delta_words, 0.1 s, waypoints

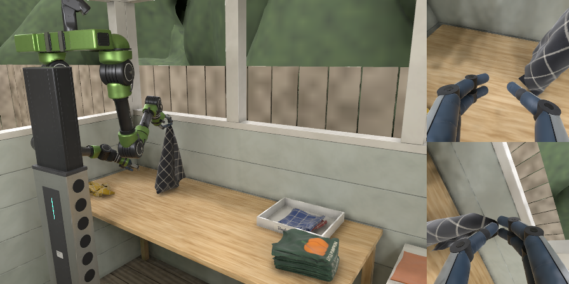R -283 420 2130, 42 42 80, 51 -84 17, 0, tips 0 -9 147, 12 8 148, -12 6 149. L -509 700 2111, 38 64 67, 87 0 -50, 30, tips 0 24 145, 12 -23 147, -12 -23 146. Base. Camera 1659, -1 25 97, 100 2 0

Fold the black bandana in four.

R left 16 away 12 tipaway 0 open 1t500514494i500489495m500488495 L right 0 tipaway 0 open 1t500500500i500499500m500499501 B499489497
